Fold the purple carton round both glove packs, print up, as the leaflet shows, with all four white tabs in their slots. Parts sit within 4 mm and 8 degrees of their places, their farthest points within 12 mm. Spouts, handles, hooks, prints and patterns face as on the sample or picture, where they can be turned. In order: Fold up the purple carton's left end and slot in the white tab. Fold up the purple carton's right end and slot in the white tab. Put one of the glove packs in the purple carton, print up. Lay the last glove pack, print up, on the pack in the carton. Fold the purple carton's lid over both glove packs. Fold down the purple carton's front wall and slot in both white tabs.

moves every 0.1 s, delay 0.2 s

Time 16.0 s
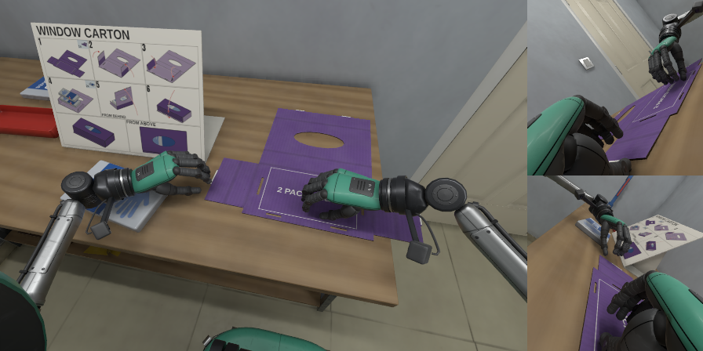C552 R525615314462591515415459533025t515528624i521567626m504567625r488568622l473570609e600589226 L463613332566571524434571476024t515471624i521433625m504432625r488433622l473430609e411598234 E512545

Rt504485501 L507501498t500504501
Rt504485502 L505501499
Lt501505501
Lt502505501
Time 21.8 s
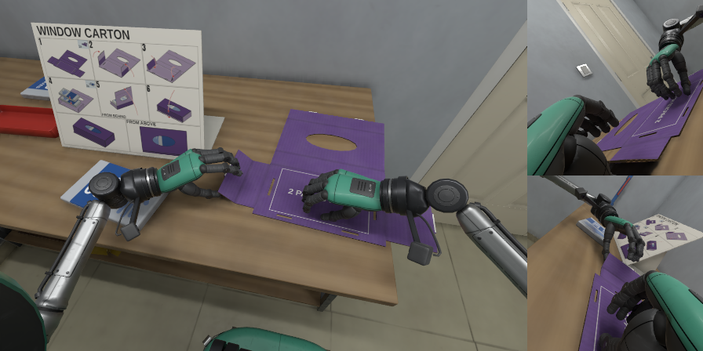C551 R525614314462591515415460534026t515527624i521567626m504567625r488568622l473570609e601588227 L477608330569568525436573477065t515493624i521413626m504413625r488412622l472411609e414600234 E512545

R513491503500504499500 L502497505
R519495503499506498500t501501500 L503495506500502501500
R521503503499506498500t503504499 L503495506500502501500
R513510502499504499500t504504499 L503496506500502500500
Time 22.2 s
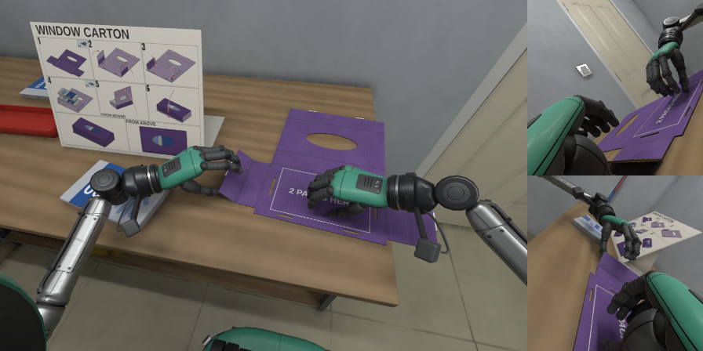C552 R530612314465592516416461538031t511522625i521567626m504567625r488568622l473570609e604586225 L477607332569568524435573478065t515493624i521413626m504413625r488412622l472411609e414600236 E512545

R505513502 L502497505500502500500
R500512501t501501500 L502497504
R499511500
R498510500 L503497501
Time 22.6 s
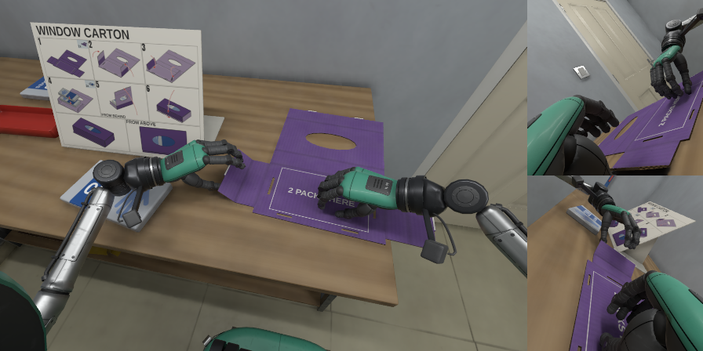C551 R534615316466593517417462541022t515530623i521567626m504567625r488568622l473570609e604586224 L479606334569569522434573480065t515493624i521413626m504413625r488412622l472411609e414600241 E512545

Rt500495502 L505494500
Rt500493502 L509490499
Rt500492502 L513488498
Rt500491503 L518489496500500498500
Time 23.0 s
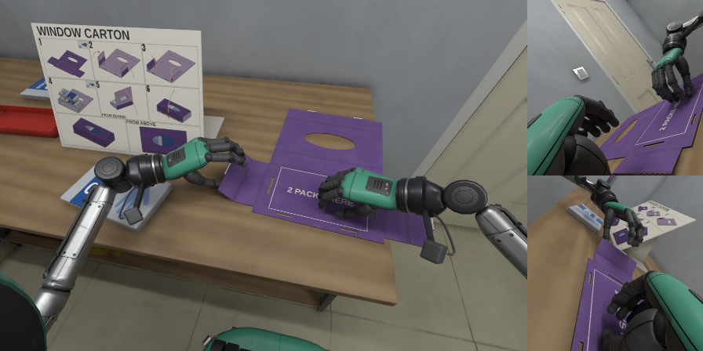C551 R534615316466593517417462541021t515532623i521567626m504567625r488568622l473570609e604586224 L480603334569569522434573480066t515494624i521413626m504413625r488412622l472411609e414600241 E512545

Rt500490503 L520493494500500497500e504502498
Rt499489503 L521499494501500496500t500498501
Rt499489502 L519503495501500495500
Rt500488502 L504505500500500498500t502497501
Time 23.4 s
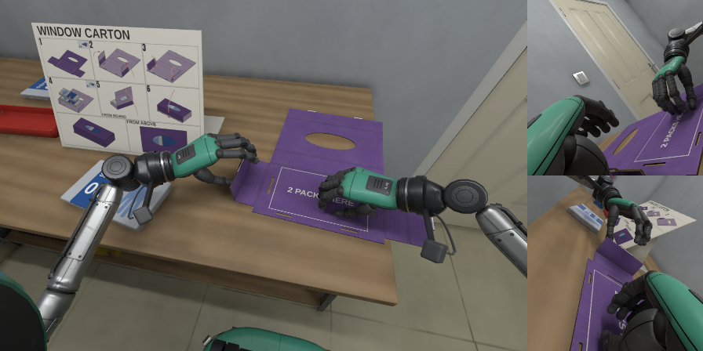C551 R534615316466593517417463541022t515530624i521567626m504567625r488568622l473570609e604586224 L489600331572566522437575481067t513495624i521413626m504413625r488412622l472411609e415600240 E512545

Rt500487502 L488508506499500502500
L479514509499500504500t503496500
Rt499486502 L480519508499500503500
Rt499485502 L488518505t502499500
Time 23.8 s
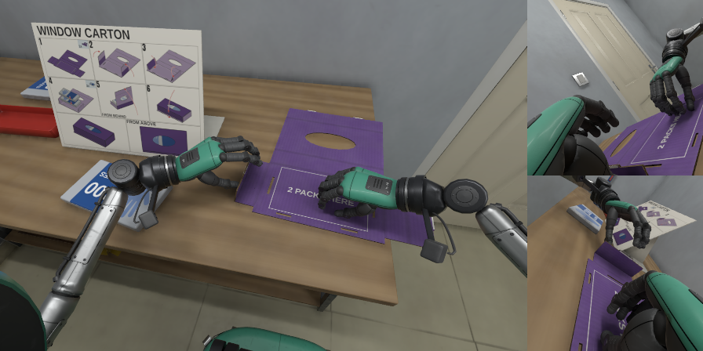C551 R533615316466593517417462541022t515530624i521567626m504567625r488568622l473570609e604586224 L486603332571567522436574480064t515492625i521413626m504413625r488412622l472411609e415600240 E512545

L496513503499500501500t501501500
Rt499484502 L500507502t499502500
hold
Rt499483502 L500501501
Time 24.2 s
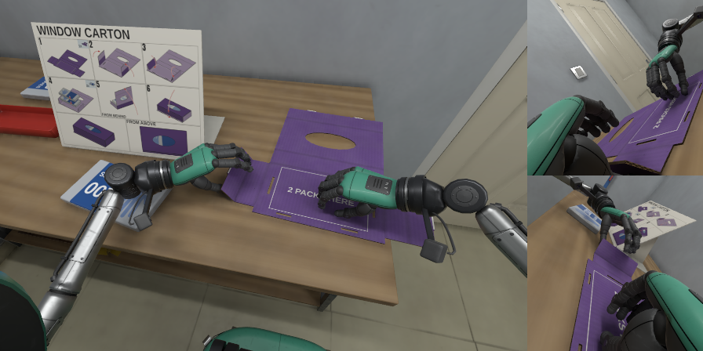C551 R533615316466593517417462541023t515529624i521567626m504567625r488568622l473570609e604586224 L483609333570569521435573480064t516493625i521413626m504413625r488412622l472411609e415600240 E512545

hold
Rt499483502
Rt499482502 L503502502
L507503502500500499500
Rt500481502 L508503501
L508503500
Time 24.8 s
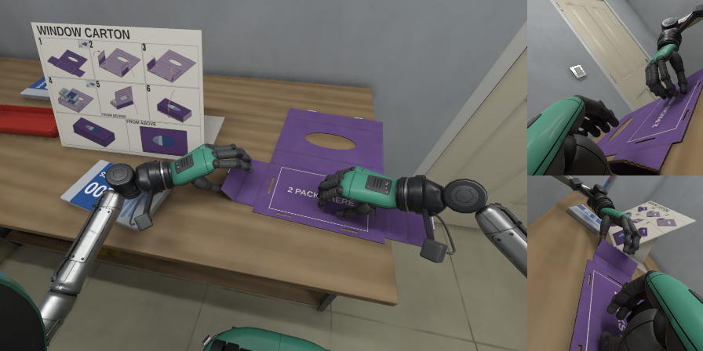C551 R533615316466593517417462541024t515529624i521567626m504567625r488568622l473570609e604586224 L484609333570568521435573480064t515492625i521413626m504413625r488412622l472411609e416601240 E512545

L509503499
Rt500481502 L510502499t501502500
Rt500481502 L509499499t502503500
Rt500481502 L507495499
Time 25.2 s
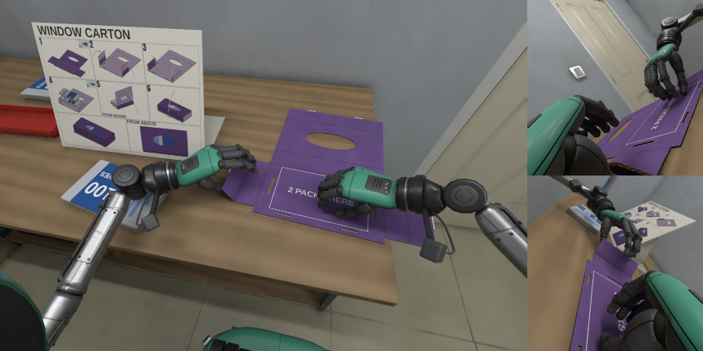C551 R533615316466593517417462541025t515528624i521567626m504567625r488568622l473570609e604586224 L486609333570568522435573480064t513492624i521413626m504413625r488412622l472411609e417601240 E512545

L508490499t505500500
L509485499
L513482497t506495500
L513483497t507493501
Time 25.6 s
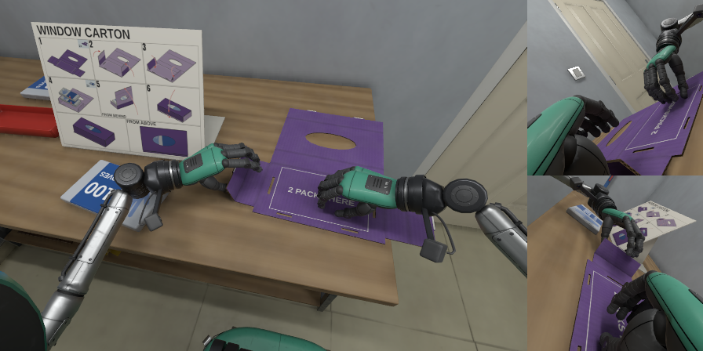C552 R533615316466593517417462541025t515528624i521567626m504567625r488568622l473570609e604586224 L489605332570568522435573480071t511499624i521413626m504413625r488412622l472411609e416601241 E512545

Rt500481502 L501492500t508493501
L486505505t508493501
L481518506t506493500
L485524505
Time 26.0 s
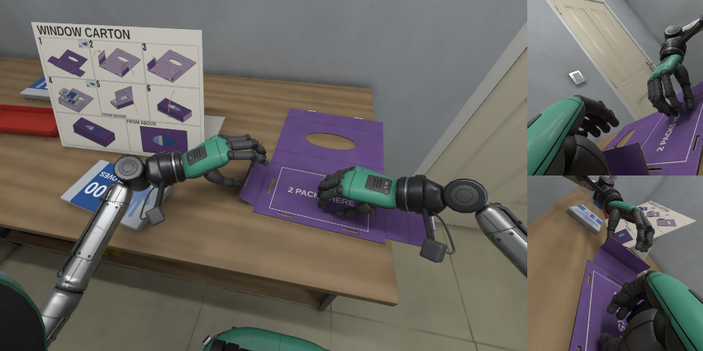C552 R533615316466593517417462541024t515528624i521567626m504567625r488568622l473570609e604586224 L488602332570568522435573480066t517494624i521413626m504413625r488412622l472411609e415600241 E512545

Rt499480502 L492518503
Lt498501500
Lt496503500
Lt496504500
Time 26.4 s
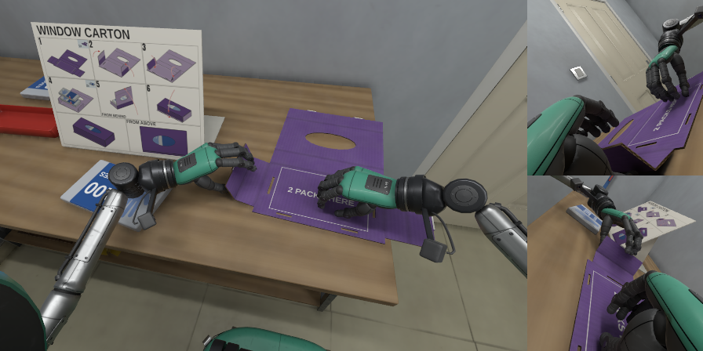C552 R533615316466593517417462541025t515528624i521567626m504567625r488568622l473570609e604586224 L484608333570568521435574480061t519490624i521413626m504413625r488412622l472411609e416601240 E512545

hold
Rt500479502 L504501501500499502500
L508502500499499503500
L514499499499501504500
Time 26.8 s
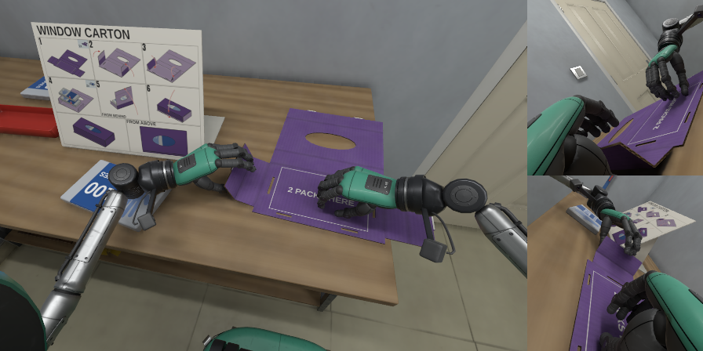C551 R533615316466593517417462541025t515528624i521567626m504567625r488568622l473570609e604586224 L484608333570568522435573480065t515493624i521413626m504413625r488412622l472411609e416601240 E512545

L518495499499503504500
L520488499499508503500
L520483499499513500500
L519483499500515496500t501496501
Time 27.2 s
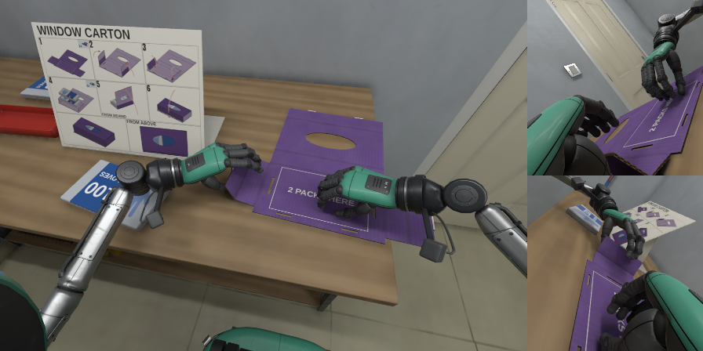C551 R533615316466593517417462541025t515527624i521567626m504567625r488568622l473570609e604586224 L490608333567572519431569480068t514496624i521413626m504413625r488412622l472411609e416600244 E512545

L519487498501513493500t501494501
L516492498501509492500t501493501
L512495499500505493500t501497501i500502500m500503501r500503500l500501500
R500512499 L507499500500503496500t500499500i500504500m500505500r500505500l500504500
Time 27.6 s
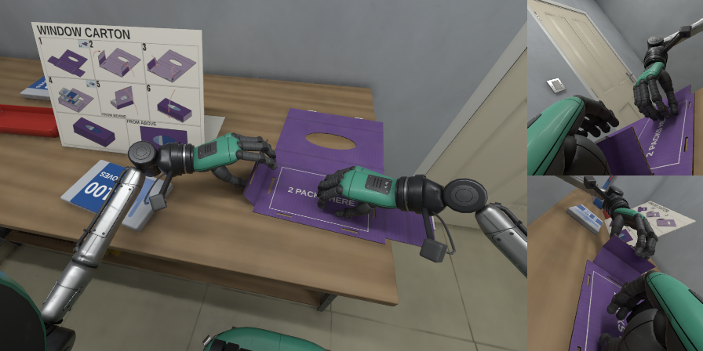C552 R533614316466593517417462541025t515527624i521567626m504567625r488568622l473570609e604586224 L497601331573568507432573494069t515498624i521413626m504413625r488412622l472411609e419600253 E512545

L503502501500502499500t499500500i500504500m500505500r500505500
L500505502500502501500t499500500i500505500m500504500r500504500l500504500
L499506502500503502500t499491501i500503500m500501500r500504500l500505500
L499505502500503502500i500501500l500504500
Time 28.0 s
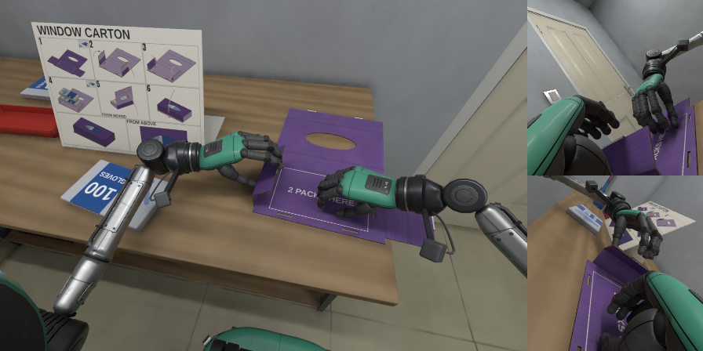C551 R533615316466593517417462541025t515527624i521567626m504567625r488568622l473570609e604586224 L499601330576565503435576497066t516499624i521417626m504418625r488417622l472415609e420601254 E512545

L500504502t501490500i500502500m500501500r500504500l500504500
L501503502500502503500t500493500
L502503502500503506500t500494500i500503500m500503500r500503500l500502500
Rt500480501 L502503503500506510500t500494500i500504500m500504500r500504500l500503500
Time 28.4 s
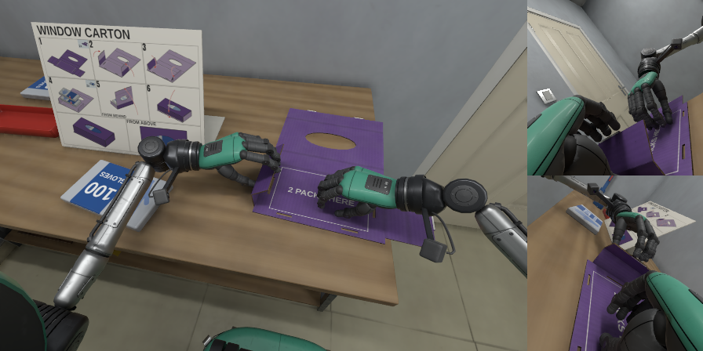C551 R533614316466593517417462541025t515527624i521567626m504567625r488568622l473570609e604586224 L498602330573568501432573500057t516492625i521420626m504420625r488422622l472421609e419600256 E512545

L502504504500508513500t499494500l500503500
L502505504501509515500t499493499i500504499m500504499r500503500l500503500
L502505504502509516500t499493499i500504499m500504499r500502500l500503500
L503505504502509517500t499493499i500505499m500505499r500503500l500503500
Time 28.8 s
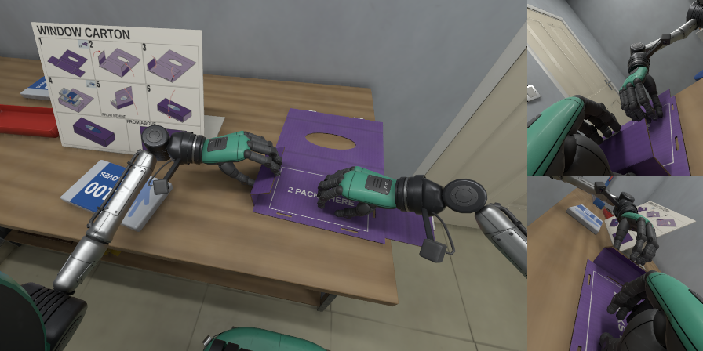C551 R533615316466593517417462541025t515528623i521567626m504567625r488568622l473570609e604586224 L498604331562578495422563506053t516490625i521422626m504422626r488426622l472424609e417596265 E512545

L502505504502509517500t499493500i500505500m500506500r500503500l500503500
L502505503503508517500t499492500i500505500m500507499r500503500l500503500
L503506502504508517500t499491499i500504500m500507499r500503500l500503500
L504506502504506517500t499490499i500505500m500509499r500503500l500503500
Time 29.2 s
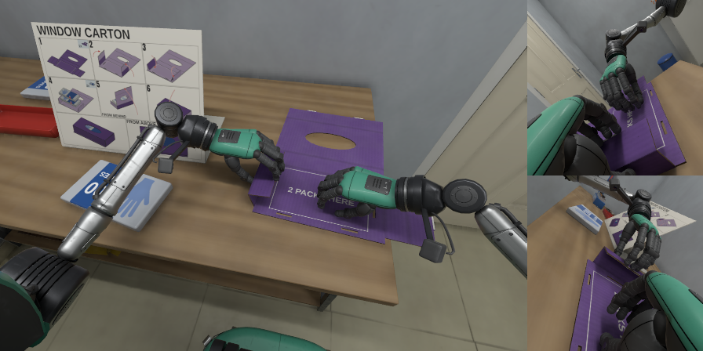C551 R533615316466593517417462541025t515528623i521567626m504567625r488568622l473570609e604586224 L498606332541591491411542519045t516485624i521427625m504424626r488429622l472427609e417591275 E512545

Rt500480503 L505507501504504517500t498489498i500506499m500509498r500503500l500503500
L505507500504502518500t498488498i500507499m500509498r500503500l500503500
L506507500504501517500t498486498i500507499m501509498r500503500l500503500
L505506500504500513500t499485498i500507499
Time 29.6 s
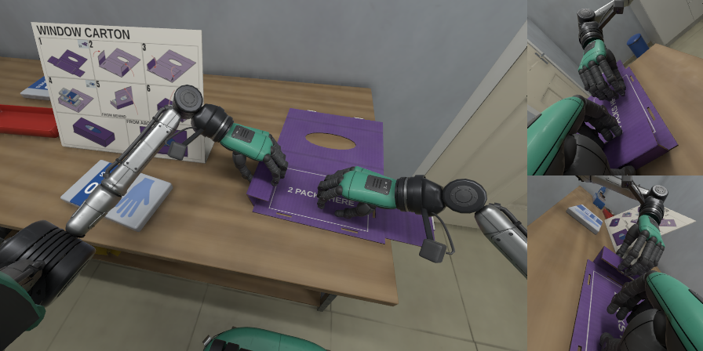C551 R533615316466593517417462541025t515528624i521567626m504567625r488568622l473570609e604586224 L498609332517598495405518527038t516482624i521430625m504428626r488433622l472431609e419587282 E512545

L504505500503500509500t499484498i500507499m501508498r500502500l500502500
L502503501501501504500t500482497i500508498m500509498r500502499l500503500
L501501501500502501500t500481496i499509498m500509497r500503499
L500501501500502500500t500480495i499510497m500510497l500503500
